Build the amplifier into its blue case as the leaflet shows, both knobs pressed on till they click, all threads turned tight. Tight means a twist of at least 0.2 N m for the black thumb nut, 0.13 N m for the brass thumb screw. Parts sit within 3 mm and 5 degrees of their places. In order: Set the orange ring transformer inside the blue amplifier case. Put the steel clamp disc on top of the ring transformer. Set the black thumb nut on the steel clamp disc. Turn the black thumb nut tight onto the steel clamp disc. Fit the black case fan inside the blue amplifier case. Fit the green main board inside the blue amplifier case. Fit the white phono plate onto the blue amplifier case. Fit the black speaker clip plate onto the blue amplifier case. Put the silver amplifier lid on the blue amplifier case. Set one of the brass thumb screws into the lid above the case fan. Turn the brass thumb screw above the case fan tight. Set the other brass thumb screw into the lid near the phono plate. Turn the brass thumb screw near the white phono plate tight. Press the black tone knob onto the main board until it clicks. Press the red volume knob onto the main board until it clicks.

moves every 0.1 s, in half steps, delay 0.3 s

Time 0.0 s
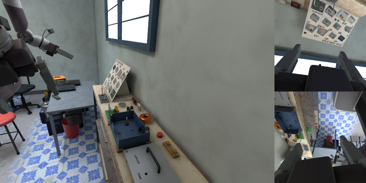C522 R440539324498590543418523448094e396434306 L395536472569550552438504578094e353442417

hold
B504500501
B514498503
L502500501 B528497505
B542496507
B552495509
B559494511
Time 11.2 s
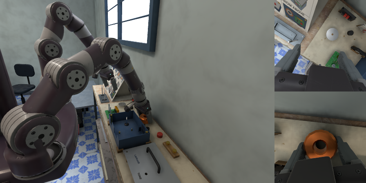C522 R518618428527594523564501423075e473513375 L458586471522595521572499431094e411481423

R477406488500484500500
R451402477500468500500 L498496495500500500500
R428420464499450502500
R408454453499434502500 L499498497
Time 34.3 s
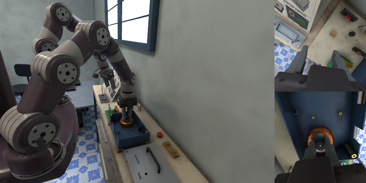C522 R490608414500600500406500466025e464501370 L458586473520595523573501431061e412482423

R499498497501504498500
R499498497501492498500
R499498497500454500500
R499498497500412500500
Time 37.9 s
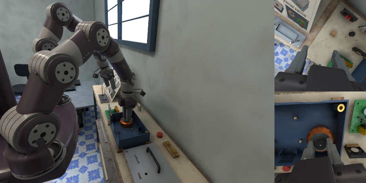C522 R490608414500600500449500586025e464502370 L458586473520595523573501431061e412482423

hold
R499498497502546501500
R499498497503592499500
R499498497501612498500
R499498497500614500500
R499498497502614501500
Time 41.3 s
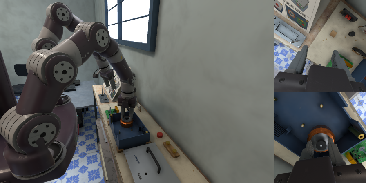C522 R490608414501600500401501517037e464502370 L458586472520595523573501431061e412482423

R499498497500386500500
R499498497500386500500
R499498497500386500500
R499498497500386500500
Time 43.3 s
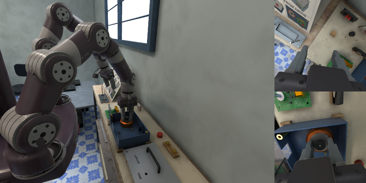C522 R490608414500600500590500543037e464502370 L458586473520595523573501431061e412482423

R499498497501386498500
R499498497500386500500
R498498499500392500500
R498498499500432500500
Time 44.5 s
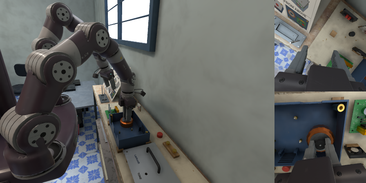C522 R490608414500600500448500586025e464502370 L458586473520595523573501431061e412482423

R499498497501548498500
R499498497501594498500
R499498497500612500500
R499498497502612501500
R499498497502614501500e503494503 Le500502500
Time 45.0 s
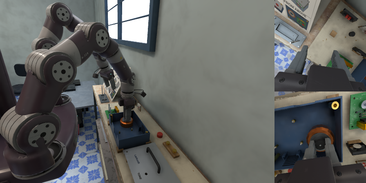C522 R490608414501600500459500591025e463502369 L458586473520595523573501431061e412482423

R498498499502614501500
R498498499502614501500
R500498500502614501500
R500498500500614500500
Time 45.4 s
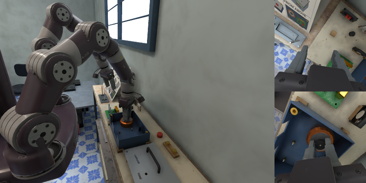C522 R490608413500600500549500587025e464502370 L458586472520595523573501431061e412482423

R500498500500616500500
R500498500503616499500
R502498501503614499500
R502498501503614499500
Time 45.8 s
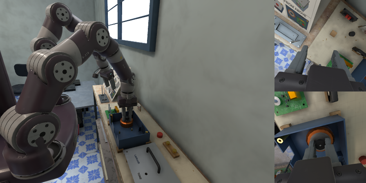C522 R490608413500600499597500523025e464502370 L458586472520595523573501431061e411482423

R502498501502614501500
R502498501502614501500
R502498501503614499500
R502498501503614499500
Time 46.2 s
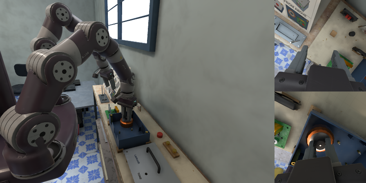C522 R490608413500600500582500443025e464502370 L458586472520595523573501431061e411482423

R503498499503614499500
R503498499503614499500
R503498499503616499500
R503498499502616501500
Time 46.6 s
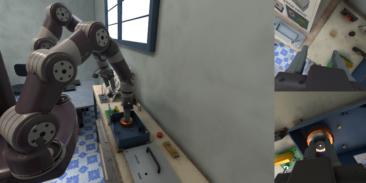C522 R490608414500600500513500401025e464502370 L458586472520595523573501431061e411482423

R503498497502614501500
R503498497501614498500
R503498497501614498500
R501498496501614498500
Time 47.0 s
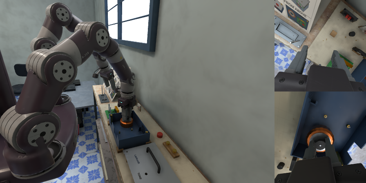C522 R490608414500600500435500424025e464502370 L458586473520595523573501431061e411482423

R501498496500608500512
R501498496500568500500
R501498496501526498500
hold
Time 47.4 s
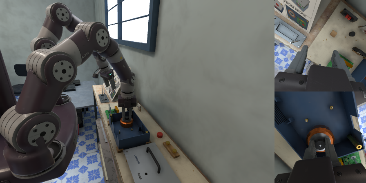C522 R490608414500600500400500496025e464502370 L458586473520595523573501431061e411482423

hold
hold
R499500497500492500500
R499500497500454500500
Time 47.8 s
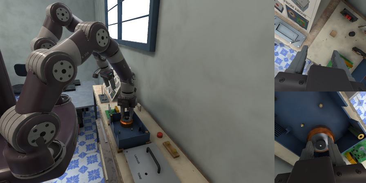C522 R490608414501600500401500517037e464502370 L458586473520595523573501431061e411482423

R499498497500412500500
R499498497500390500500
R499498497500386500500
R498498499500386500500
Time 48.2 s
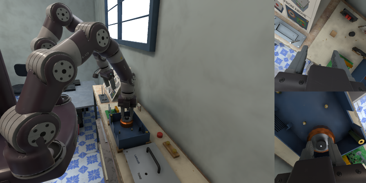C522 R490608414501600500400501495037e464502370 L458586473520595523573501431061e411482423

R498498499498386499500
R499498497498386499500
R499498497500386500500
R499498497500386500500
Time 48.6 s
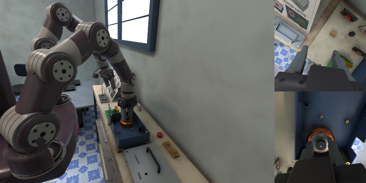C522 R490608414500600500436500423037e464502370 L458586473520595523573501431061e411482423

R499498497500386500500
R499498497500384500500
R499498497500384500500
R499498497500386500500
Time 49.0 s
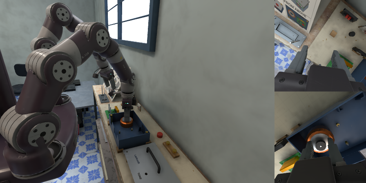C522 R490608414501600500514500401037e464502370 L458586473520595523573501431061e411482423

R499498497498386499500
R499498497498386499500
R499498497500386500500
R499498497500386500500
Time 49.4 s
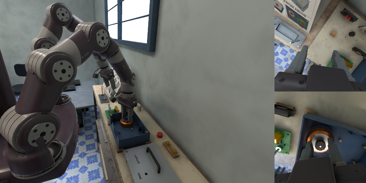C522 R490608414500600500583500444037e464502370 L458586473520595523573501431061e411482423

R499498497500386500500
R499498497500386500500
R499498497500386500500
R499498497501386498500
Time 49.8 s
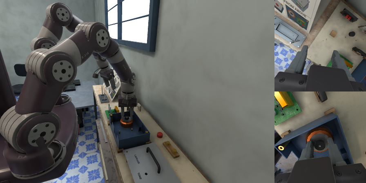C522 R490608414500600500597500524037e464502370 L458586473520595523573501431061e411482423

R499498497501386498500
R499500497500386500500
R499500497498384499500
R499498497498386499500
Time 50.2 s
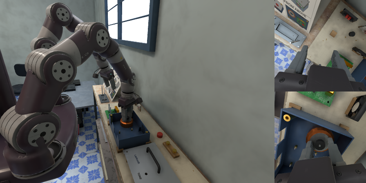C522 R490608414500600500548499588037e464502370 L458586473520595523573501431061e411482423

R499498497500394500500
R499498497500432500500
R499498497500474500500
hold
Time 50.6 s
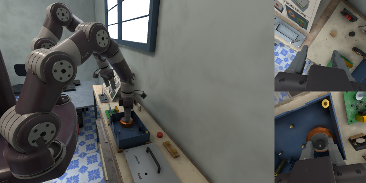C522 R490608414500600500467501594037e464503370 L458586473520595523573501431061e411482423

R499498497502500501484
hold
hold
hold
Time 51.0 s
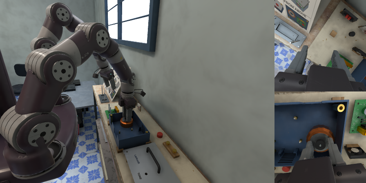C522 R490608414500600500448500586037e464503370 L458586473520595523573501431061e411482423

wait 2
R499498497501548498500
R499498497501594498500
R499498497500612500500
R499498497502614501500
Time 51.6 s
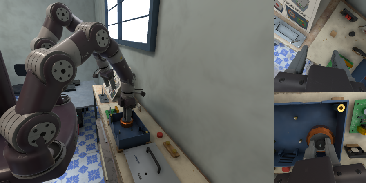C522 R490608414500600500451500587024e464502370 L458586473520595523573501431061e411482423

R499498497502614501500
R498498499502614501500
R498498499502614501500
R500498500502616501500
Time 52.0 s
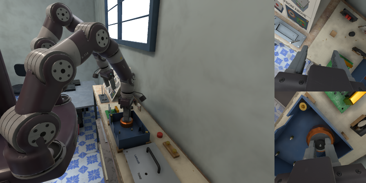C522 R490608414501600500530500595024e464502370 L458586473520595523573501431061e411482423

R500498500502616501500
R500498500500614500500
R500498500502614501500
R500498500503614499500
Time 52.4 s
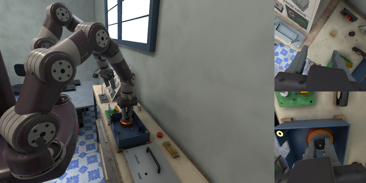C522 R490608413500600500591500542024e464502370 L458586472520595523573501431061e411482423

R502498501503614499500
R502498501500614500500
R502498501502614501500e502494505 Le500502500
R502498501503614499500
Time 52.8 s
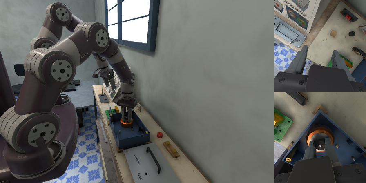C522 R490608413500600500592500461024e464502370 L458586472520595523573501431061e411482423

R503498499503614499500
R503498499503614499500
R503498499503616499500
R503498499503616499500
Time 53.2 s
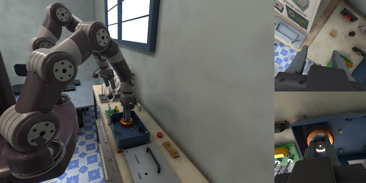C522 R490608414500600500533500406024e464502370 L458586472520595523573501431061e411482423

R503498499503614499500
R503498499503614499500
R503498497501614498500
R501498496501614498500
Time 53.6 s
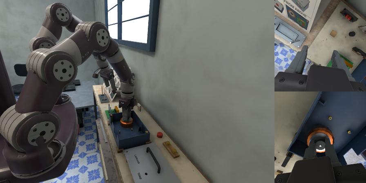C522 R490608414500600500452500412024e464502370 L458586473520595523573501431061e411482423

R501498496501616498500
R501498496503608499512
R501498496501568498500
R499498497500526500500
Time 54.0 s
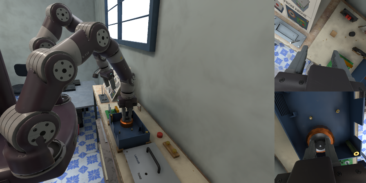C522 R490609414500600500403500476024e464502370 L458586473520595523573501431061e411482423

hold
R499498497500492500500
R499498497501452498500
R499498497501412498500
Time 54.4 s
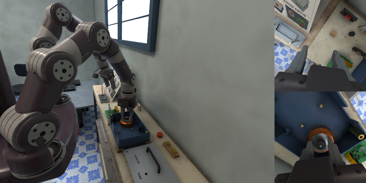C522 R490608414500600500402500517036e464502370 L458586472520595523573501431061e411482423

R499498497500390500500
R499498497498386499500
R501498498498386499500
R499498497500386500500
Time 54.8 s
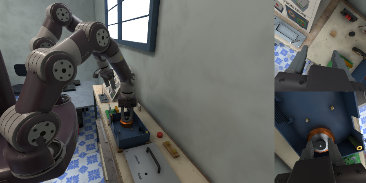C522 R490608414501600500403501475036e464502370 L458586472520595523573501431061e411482423

R499498497500386500500
R499498497500386500500
R499498497498386499500
R499500497498386499500
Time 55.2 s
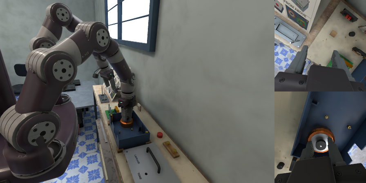C522 R490608414501600500454501411036e464502370 L458586473520595523573501431061e411482423

R499500497500386500500
R499498497500386500500
R499498497498386499500
R499498497498386499500
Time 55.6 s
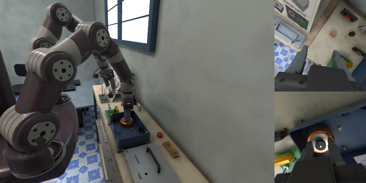C522 R490609414501600500534500406036e464502370 L458586473520595523573501431061e411482423

R499498497500386500500
R499498497500386500500
R499498497498386499500
R499498497498384499500
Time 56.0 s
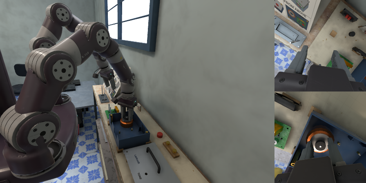C522 R490609414501600500593499462036e464502370 L458586473520595523573501431061e411482423

R499498497500384500500
R499498497500386500500
R499498497500388500500
R499498497500386500500
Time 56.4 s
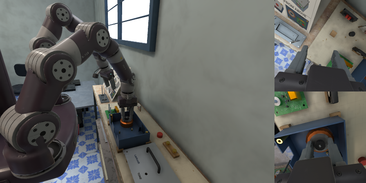C522 R490608414500600500590500544036e464502370 L458586473520595523573501431061e411482423

R499498497500386500500
R499498497501386498500
R499498497501386498500
R499498497500392500500
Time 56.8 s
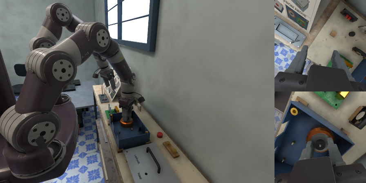C522 R490608414500600500528500596036e464502370 L458586473520595523573501431061e411482423

R499498497500432500500
R501498498500474500500
hold
R499498497500500500479
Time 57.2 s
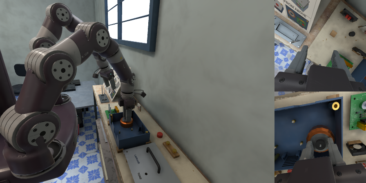C522 R490608414500600500453500588036e464502370 L458586473520595523573501431061e411482423

hold
hold
hold
R499498497500508500500
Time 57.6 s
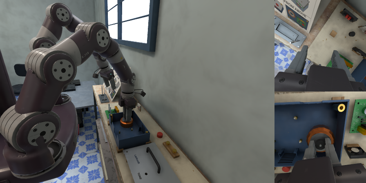C522 R490608414500600500448500586024e464502370 L458586473520595523573501431061e411482423

R499500497500548500500
R499500497500590500500
R499500497500610500500
R499500497500612500500
R498500499501614498500
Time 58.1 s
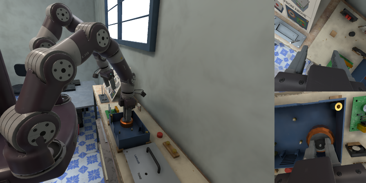C522 R490608414500600500461500592024e464502370 L458586472520595523573501431061e411482423

R498500499501614498500
R498500499502614501500
R498500499502614501500
R500500500503614499500
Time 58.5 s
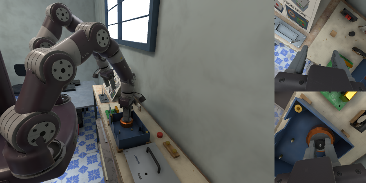C522 R490608413501600500540500592024e464502370 L458586472520595523573501431061e411482423

R500500500503614499500
R499500502503616499500
R499500502503616499500
R502500501503614499500
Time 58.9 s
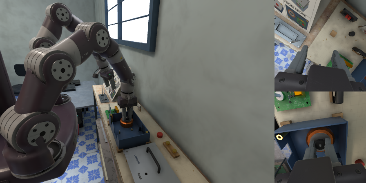C522 R490608413500600500591500542024e464502370 L458586472520595523573501431061e411482423

R502500501503606499500
R502500501503568499500
hold
R502498501500504500500
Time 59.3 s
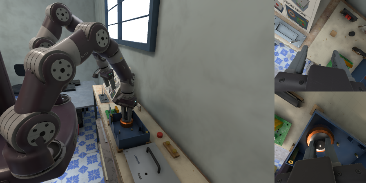C522 R490609413500600500592500461024e464502370 L458586472520595523573501431061e411482423

hold
hold
R502498501503518499500
R502498501503538499500
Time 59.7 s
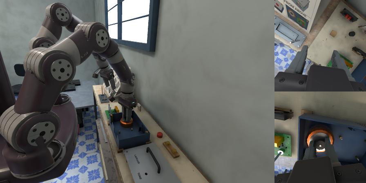C522 R490609413500600500569500428024e464502370 L458586472520595523573501431061e411482423

R502500501501546498500
R502500501501546498500
R502500501503546499500
R503500499503546499500
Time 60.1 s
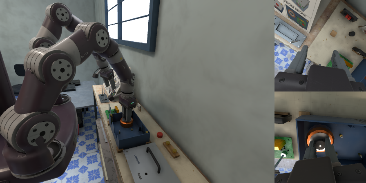C522 R490609413500600500562500421024e464502370 L458586472520595523573501431061e411482423

R503498499501546498500
R503498499501546498500
R503498499501546498500
R503498499503546499500
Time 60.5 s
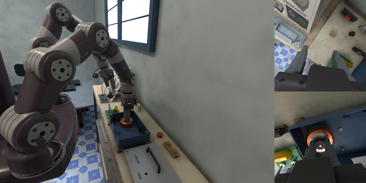C522 R490609414500600500528500404024e464502370 L458586472520595523573501431061e411482423

R503498499503546499500
R503500499501546498500
R503500499501546498500
R503500499502546501500
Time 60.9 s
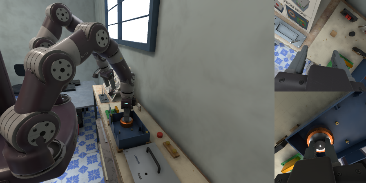C522 R490609414500600500495500400024e464502370 L458586473520595523573501431061e411482423

R503500499502546501500
R503500497501546498500
R503500497501536498500
R501498498500496500500
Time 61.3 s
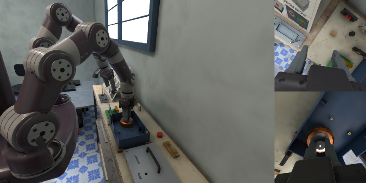C522 R490609414500600500462500407024e464503370 L458586472520595523573501431061e411482423

hold
hold
hold
hold
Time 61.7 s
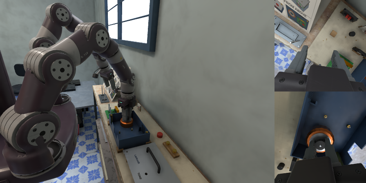C522 R490609414500600500446500416024e464503370 L458586473520595523573501431061e411482423

R499498497500508500500
R499498497500520500500
R499498497500524500500
R499498497500522500513
R499498497500516500500
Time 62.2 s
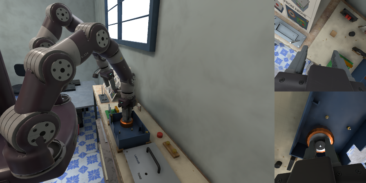C522 R490609414500600500447500415024e464503370 L458586472520595523573501431061e411482423

hold
hold
R499496497503500499500 L502498494
R500478494505498498500 L512496483501506498500
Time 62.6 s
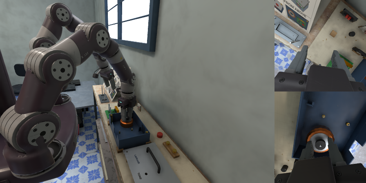C522 R490609414500600500436500423037e464503370 L458586473520595523573501431061e411482423

R505458485508494494503 L529496466501514496503
R515452457518484485500 L549510443501522496500
R529456423525472477505 L566528425501528496500
R538460397523464470500 L573542417501532496500
